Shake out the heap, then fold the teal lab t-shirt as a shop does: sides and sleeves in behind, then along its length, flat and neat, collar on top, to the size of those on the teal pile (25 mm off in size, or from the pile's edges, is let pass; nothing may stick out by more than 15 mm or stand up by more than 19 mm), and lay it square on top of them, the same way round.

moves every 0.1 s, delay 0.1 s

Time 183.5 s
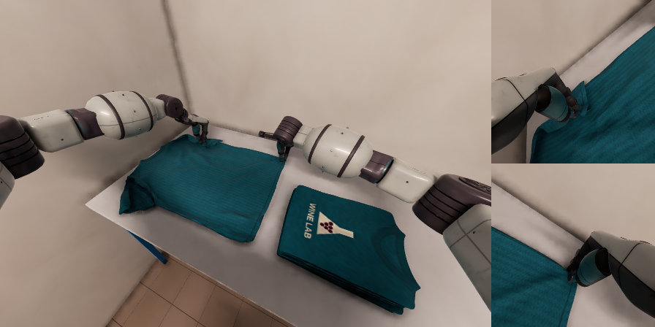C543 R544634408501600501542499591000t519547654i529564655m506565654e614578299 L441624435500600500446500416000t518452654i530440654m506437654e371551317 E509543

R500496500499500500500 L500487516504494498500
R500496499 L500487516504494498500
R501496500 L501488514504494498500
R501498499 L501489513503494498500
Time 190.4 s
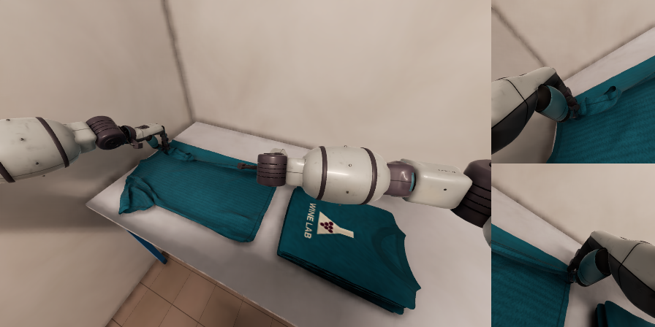C543 R529625372512596526539471587000t519547654i529564655m506564654e621565298 L404617405509595528470530409000t518452654i530440654m506437654e334545271 E509543

R500510497500500499500e497494504 L498522494
R500506499e497492504 L499515497
R500503500e498494503 L500508499
Re499498501 L500503500
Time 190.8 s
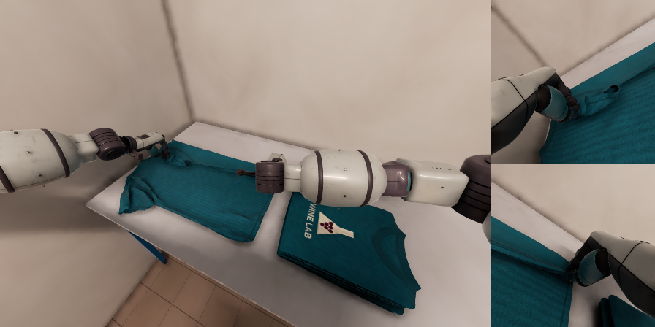C543 R528629371513596527539470587000t519547654i529564655m506564654e620563299 L403626402509596528470529409000t518452654i530440654m506437654e334547270 E509543

hold
hold
hold
hold
L500500501498502501500
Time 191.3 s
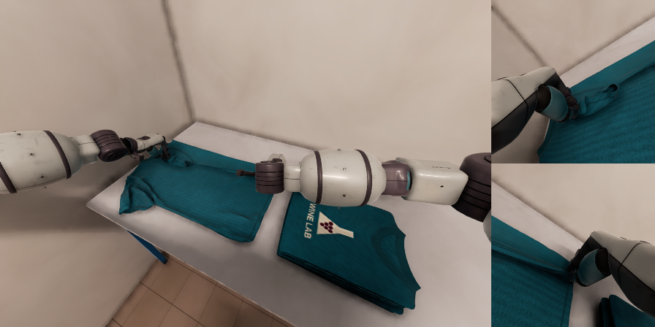C543 R528630371513596527539471587000t519547654i529564655m506564654e620562300 L403627402509596528470529409000t518452654i530440654m506437654e334547270 E509543

L500500501496504502500
R500501500501500500500 L500499501494506503500
R499501499 L500500501492507505500
R499501499e499496502 L501500501491508506500
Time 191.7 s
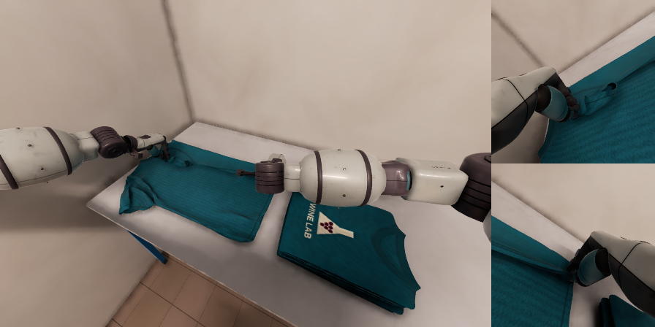C543 R528630371513595527539470587000t519547654i529564655m506564654e620562300 L403627402508597523465524410000t518452654i530440654m506437654e335546272 E509543

R499501499e498490504 L501500501490509506500
Re498488504 L500501501489510506500
Re498488504 L501500502488510506500
R500501499 L501500502488510506500
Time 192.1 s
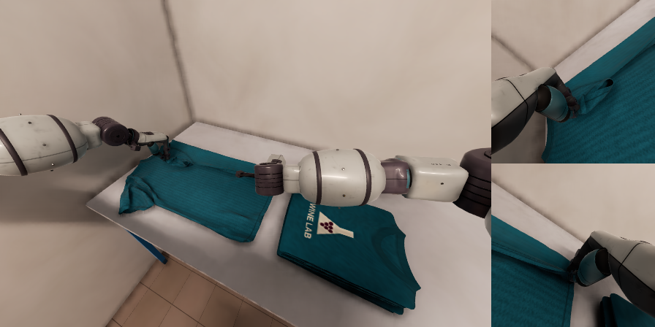C543 R528630371513595528539470587000t519547654i529564655m506564654e619560301 L403627402502600509452508413000t517452654i530440654m506437655e338544278 E509543

L502500502489510507500
R500501499500501501500 L501501501489510507500
L501501501489510507500
R500501499 L501501500491512506500
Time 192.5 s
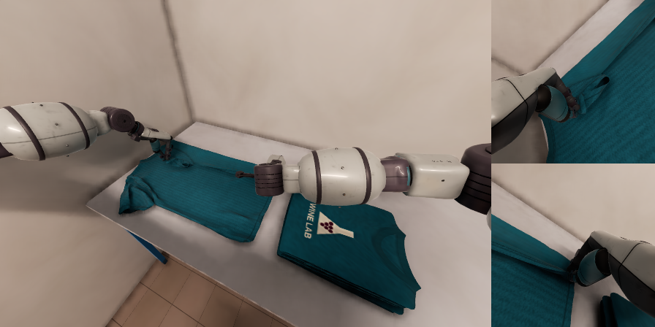C543 R528630370512595527539470587000t519547654i529564655m506564654e619558301 L403627402493599493440490421000t517451654i530440654m506436655e343543287 E509543

R500500499 L501501500494513505500e512496517
R499501498 L501502499496514504500
L501502499497515504500
L501504498497515504500
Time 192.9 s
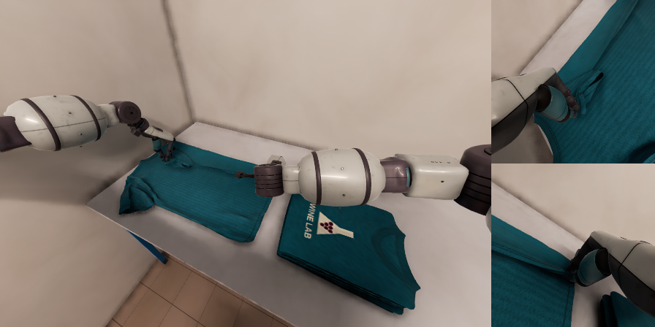C543 R527631370512595527540470587000t519547654i529564655m506564654e619559301 L403628402484598486428478434000t517451654i530440654m506436655e348543294 E509543

R500501500 L501503499498515504500
R500501499 L501503499498515504500
R499501498 L500503499498516504500
L501502499497516504500
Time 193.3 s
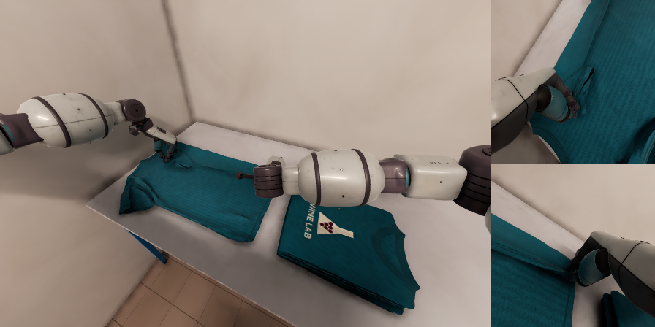C543 R527632370512595527540470587000t519547654i529564655m506564654e618559301 L403629401475596487417472452000t517451654i530440654m506436655e351544298 E509543

R499501499 L501503498497515504500
L501503498498514504500e508498510
R500501499 L501502498498512503500m501514493
L501501499498510502500
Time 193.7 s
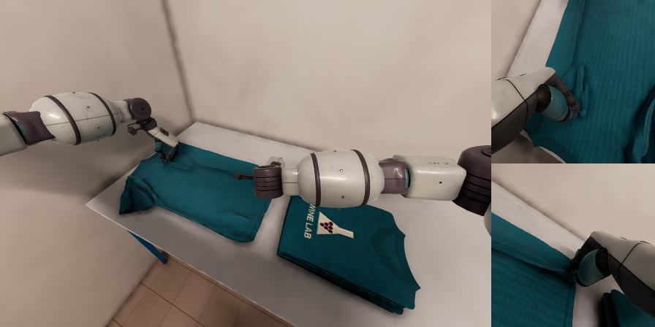C543 R527632369512595527540470587000t519547654i529564655m506564654e618559301 L403630400467594491410466472000t517451654i530441654m506436655e354544302 E509543

R500500500 L500501499499507502500
hold
L500500500500501501500
hold
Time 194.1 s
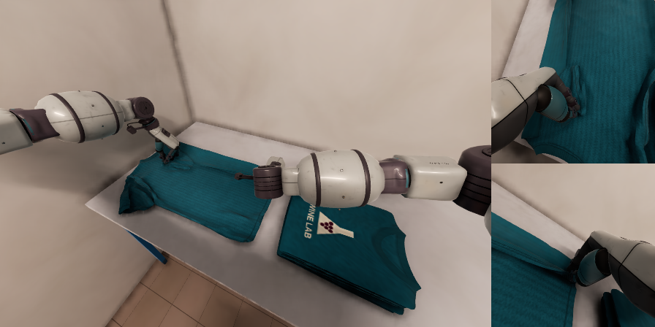C543 R527631369512595527540470587000t519547654i529564655m506564654e618559301 L403630400464593493409463482000t517451654i530441654m505436655e356544304 E509543

hold
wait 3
R500499500t507538483 L500499500t509463483i498521489m502513493
Rt505527489i500486493m500496497 Lt508474489i499511495m501506496
R500498500t503505496i501506499m500507499 L500498500t506496497i500491501m501493499
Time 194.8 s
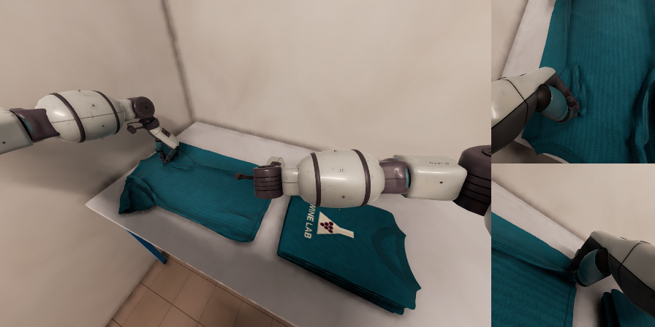C543 R527631369512595527540470587000t519548654i529564655m506564654e618559301 L403630400464593493409463482000t517451653i530441654m505436655e356544304 E509543

Rt502490499i500516501m500515500 L500498500t505512500i499482501m501486500
R500498500t502486500i500517500m500515501 L500498500t505516500i500480501m501485500
R500498500t501484501m500511501 L500498500t504518501i500482499m500486500
R500498500t500493501i500504500m500504501 L500498500t501508500i500492499m500495500
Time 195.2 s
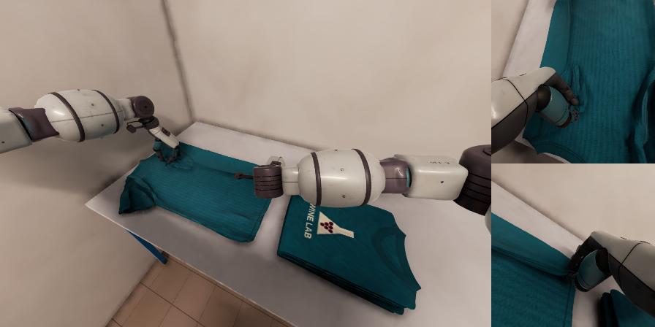C543 R527631369512595527540470587021t521539653i530580655m506579654e618559301 L403630400464593493409463482019t521462653i530423655m506421654e356543304 E509543

R500498500 L500498500t500501500i500499500
R500498500t500501500i500499500m500499500 Lm500502500
R500498500t500501500 L500498500
hold
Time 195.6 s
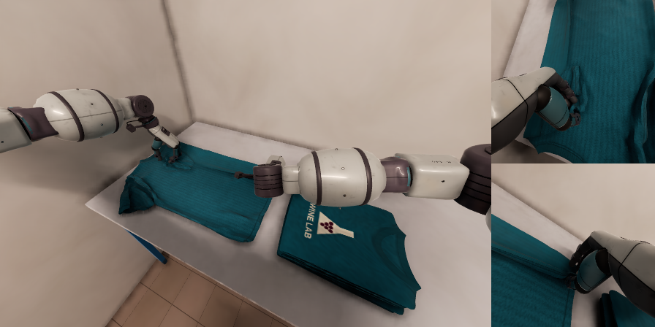C543 R527630369512595527540470587026t522535653i530581655m506581655e618558301 L403629400464593493409463482026t522465653i530419655m506419654e356543304 E509543

hold
hold
R500499500499500500500 L500499500
R500498500498500501500 L500498500500499499500
R500496500497500502500 L499495500500498498500
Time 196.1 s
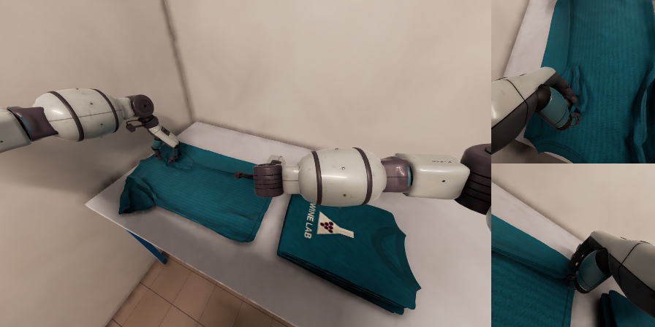C543 R527630369512596527540471587026t522535653i530581655m506581655e618558301 L403628400464593493409463482026t522465653i530419655m506419654e356543304 E509543

R500496500496500502500 L499494499500497498500
R500495500495500502500 L499493499501496499500
R500495500494500503500 L499493499501496498500
R500494500494500503500 L499492499500496498500
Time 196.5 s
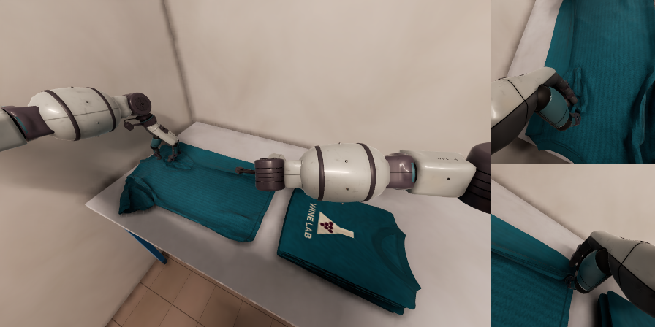C543 R527628369509597522541476588026t522535653i530581655m506581655e620557301 L403626400466594492409465478026t522465653i530419655m506419654e354543302 E509543

R500494500494500503500 L499492499500497498500
R500494500494500503500 L500493499501497498500
R501495499494500502500 L499493499501496498500
R500495499494500502500 L499493499500496498500e497496497
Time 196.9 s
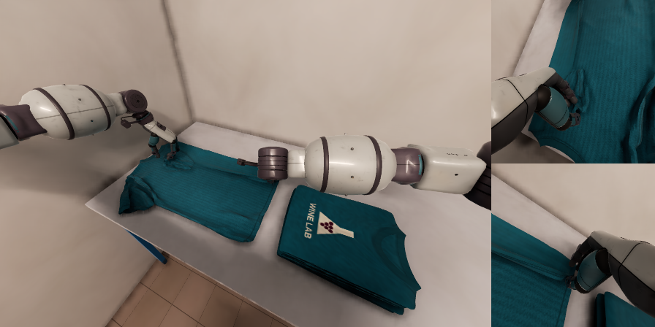C543 R527626368505599513541486590026t522535653i530581655m506581655e621555300 L402623399469595491409468473026t522465653i530419655m506419654e353542300 E509543

R499495500495500502500 L499493499500497498500e497494496
R500496500496500502500 L500495499500497499500
R500497500497500502500 L500496500
R501499500
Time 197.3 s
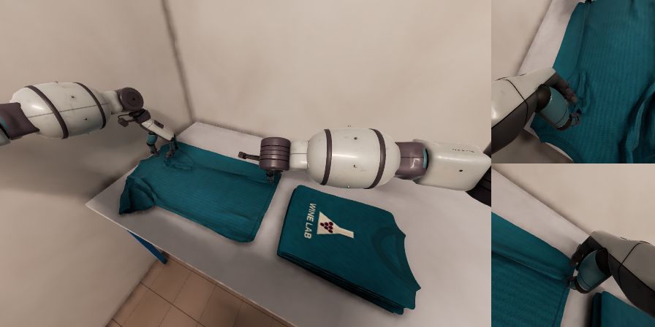C543 R526624368503600506542493591026t522535653i530581655m506581655e622553300 L402620399472595490410470469026t522465653i530419655m506419654e351541299 E509543

hold
hold
hold
L500500501500497499500
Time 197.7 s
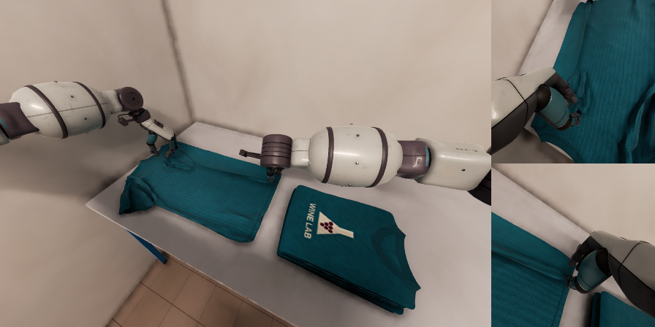C543 R527624368502600504542495591026t522535653i530581655m506581655e622553300 L402620399472595490410470468026t522465653i530419655m506419654e351541299 E509543

R500500501499500500500 L500500502500495500500
R500501503497500501500 L500500503500492500500
R500501504496500502500 L500501505501489500500
R500501504496500502500 L500501505501487500500
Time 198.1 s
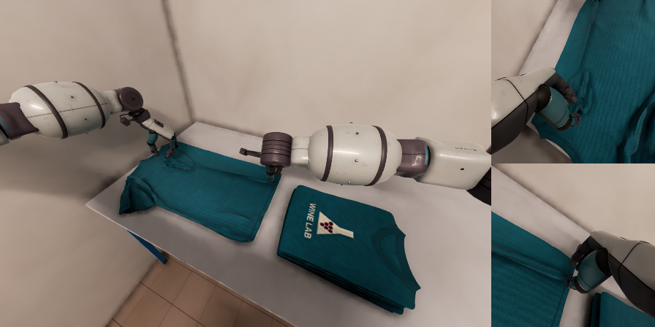C543 R527624368501600502542498591026t522535653i530581655m506581655e622553300 L402620400473596487413470461026t522465653i530419655m506419654e351541299 E509543

R500500504496500502500 L501501506500486500500
R500500504495500502500 L501500506500485500500
R500500504495500502500 L500500506500485500500
R500500505495500502500 L500500506501485500500
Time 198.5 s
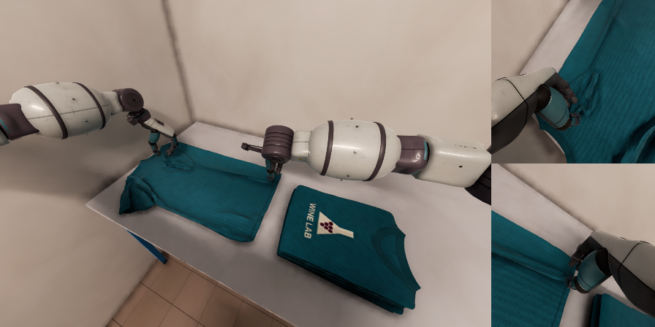C543 R526624370498600495542505591026t522535653i530581655m506581655e622553300 L403621402476596482423470443026t522465653i530419655m506419654e351541298 E509543

R500500505496500502500 L500500506501485500500e500494500
R500501504496499502500 L500501505500486500500e500496500
R501501504495500503500 L501500506500486500500e501496501
R501501504495500502500 L501501505500485501500
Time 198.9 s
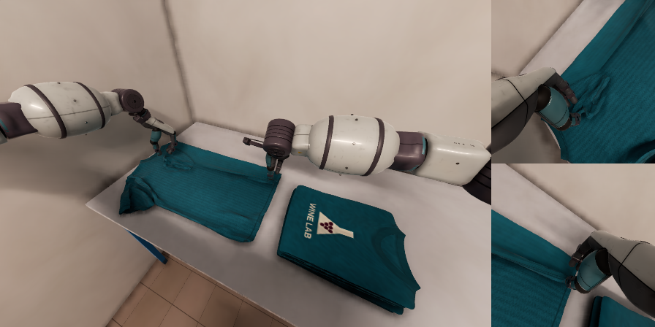C543 R526624371495599489541512591026t522535653i530581655m506581655e621552300 L403620404481596478437471429026t522465653i530419655m506419654e351539298 E509543

R500498505496500502500 L501499507501485500500
R499501503495500502500 L500502505501485500500
R500501504495500502500 L499501506501485500500
R500501505495500502500 L500500506500486501500
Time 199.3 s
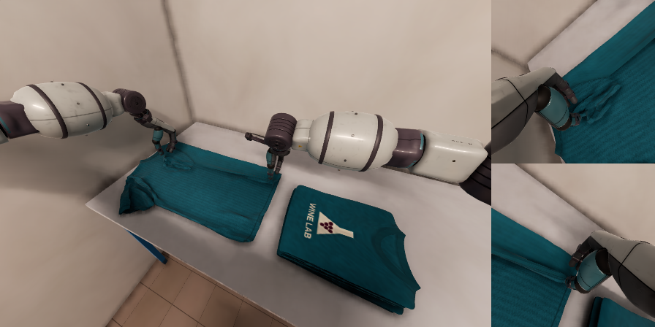C543 R526624372492598482541520589026t522535653i530581655m506581655e621553301 L403621407486596475454471416026t522465653i530419655m506419654e351539299 E509543

R500501505496500502500 L500500506500486500500
R500501505496500503500 L500500506500485500500
R500501504496500502500 L500500505500485500500
R500505503497500501500 L500500505500485501500e503494503
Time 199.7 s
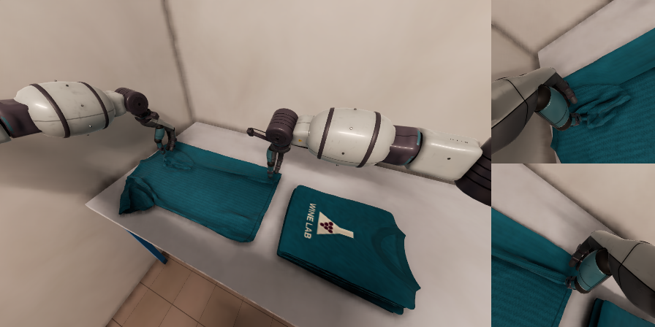C543 R526625374489596475540527588026t522535653i530581655m506581655e620553301 L403621409492596472473471408026t522465653i530419655m506419654e352538300 E509543

R500510501 L500502505501486501500
R501513500 L500513504501491500500
R501512500 L501524501500496500500
R500510500 L500526500
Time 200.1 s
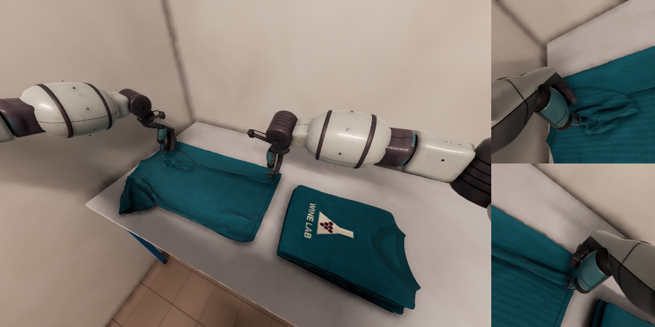C543 R526629375489596474539529587026t522535653i530581655m506581655e619555302 L404624411497596471488471405026t522465653i530419655m506419654e353538301 E509543

R499507500 L500519500
R500503500 L500511499
hold
Li500501500
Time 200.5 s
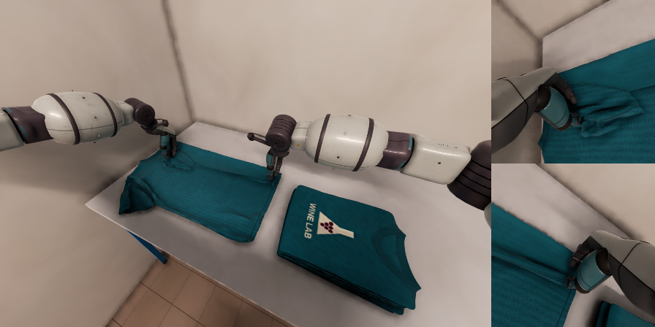C543 R526631374488596474539529587025t522535653i530581655m506581655e619557301 L404631411496596471488471405026t522465653i530419655m506419654e354541302 E509543

Lt500497499i500503499m500501500
Lt500493499i500505499m500502500
Lt500493499i500505499
Lt500502501i500497501m500499500
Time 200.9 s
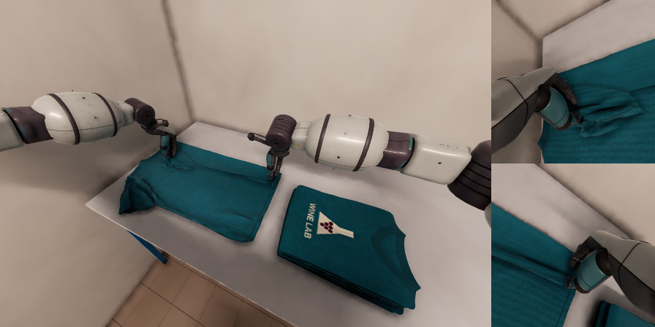C543 R526631375488596474539529587026t522535653i530581655m506581655e619557301 L404631411496596471488471405019t522461652i530423654m506420654e354541302 E509543

R500500499 L500500499
R499500498 L499500497
R498500496 L499500494
R497500494 L499500491
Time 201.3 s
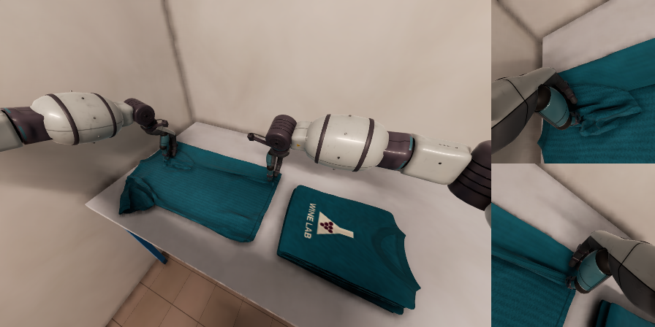C543 R526631374488596474540529587026t522535653i530581655m506581655e619557301 L404631410496596471488471405024t522464653i530419655m506419654e354541302 E509543

R497500493 L499500489
R497500492 L499500487e492496490
R496500491 L499500486e492495490
R496500491 L499500486
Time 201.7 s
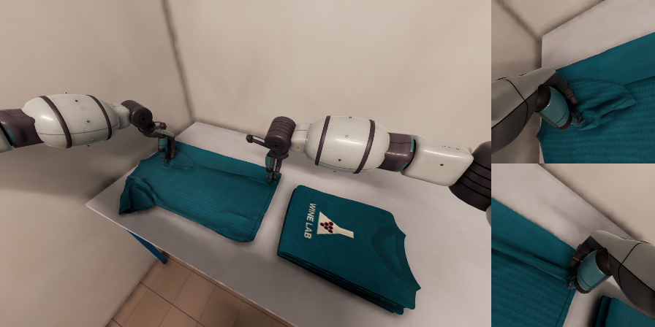C543 R525631371488596474540529587026t522535653i530581655m506581655e619557301 L403631405496596471488471405025t522464653i530419655m506419654e351540298 E509543

R496501492 L499500486
R496501492 L498501486
R495501491 L499500487
R496500491 L499500487
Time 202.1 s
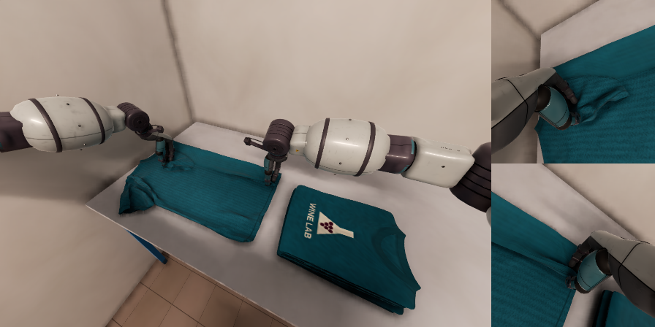C543 R523631367488596474539529587026t522535653i530581655m506581655e620557301 L403631399496596471488471405025t522464653i530419655m506419654e348540294 E509543

R496500491 L499500486
R496500491 L499500486
R496501491 L499500486
R496501491e501497500 L499500486
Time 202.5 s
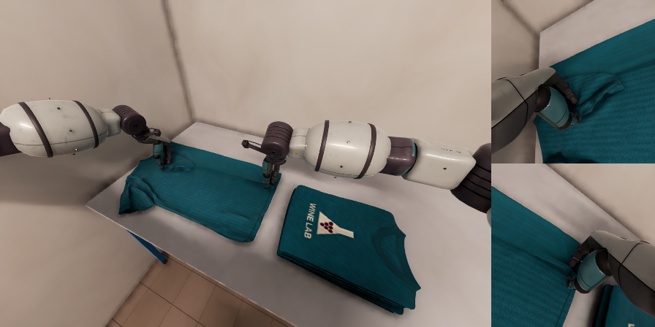C543 R521631364488596474540529587026t522535653i530581655m506581655e620558301 L402631394496596471488471405025t522464653i530419655m506419654e345540290 E509543

R496500491 L499501487
R497499492 L498500488
R497500494 L499500490
R498500496 L499500492
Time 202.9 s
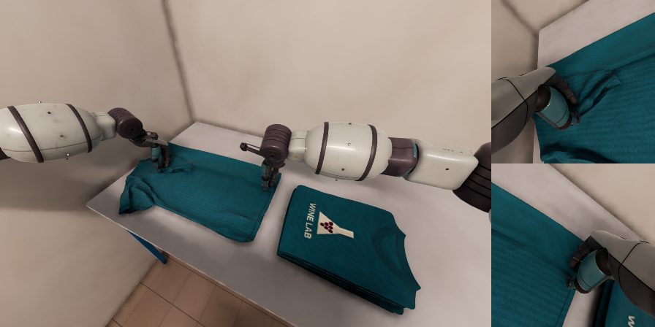C543 R520631360488596474540529587026t522535653i530581655m506581655e620557301 L402631388496596471488471405025t522464653i530419655m506419654e342540286 E509543

R498500497 L500501495
hold
hold
hold
Li500501499
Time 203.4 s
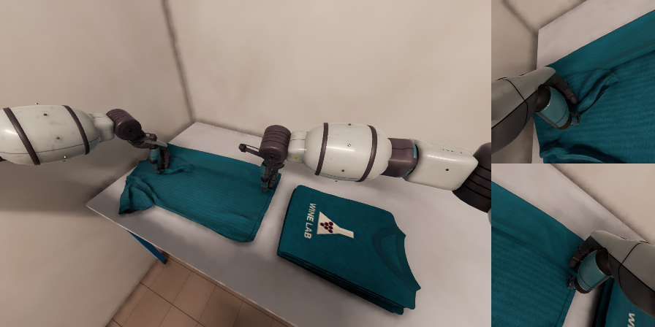C543 R519631359488596474539529587026t522535653i530581655m506581655e620557301 L402631387496596471488471405025t522464653i530419655m506419654e341540284 E509543

R500498500 L500498499
R500495499 L499494499
R499491498 L499489498
R499487497 L499485497e497493495
R498485497 L499483496
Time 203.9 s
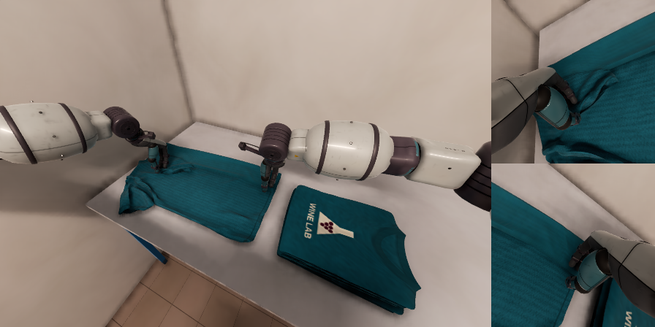C543 R519629359488596474539529587026t522535653i530581655m506581655e620556301 L401628386496596471488471405025t522464653i530420654m506419654e340540283 E509543

R499484496 L498481497
R499486496 L498484497i500499501
R499488498 L498488498
R499493499 L499492498
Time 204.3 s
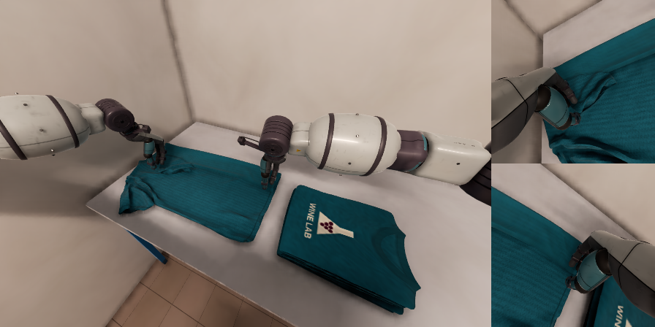C543 R519623357488596474539529587026t522535653i530581655m506581655e621553301 L401621385496596471488471405025t522464653i530419655m506419654e339538281 E509543

R499497500
hold
hold
hold
L501500507
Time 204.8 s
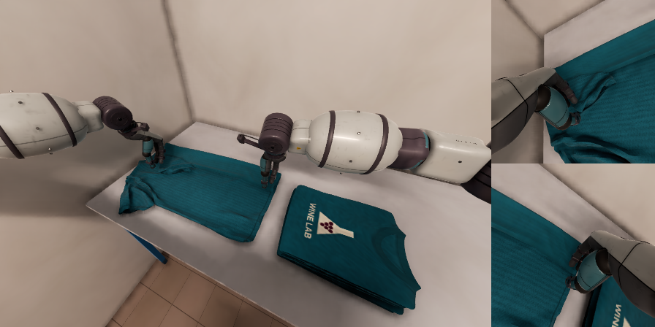C543 R518621357489596474539529587026t522535653i530581655m506581655e620552301 L401620384496596471488471405025t522464653i530419655m506419654e339537280 E509543

L500500514
L500500523501500500500
L500501529
L500501534501500500500e516497525
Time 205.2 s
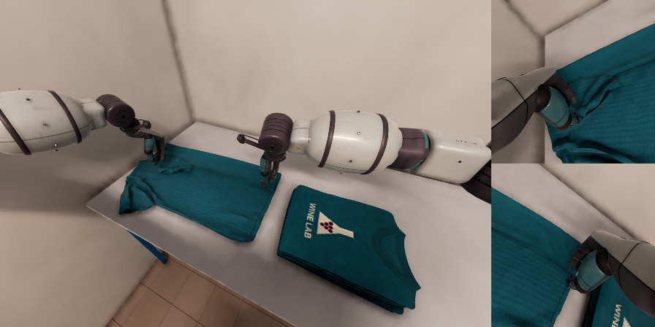C543 R518621357489596474539529587026t522535653i530581655m506581655e620552301 L401620389496596471488471405025t522464653i530419655m506419654e341537284 E509543

L500501537502500500500e517496525
L500500540
L500501539
L500500540502500500500
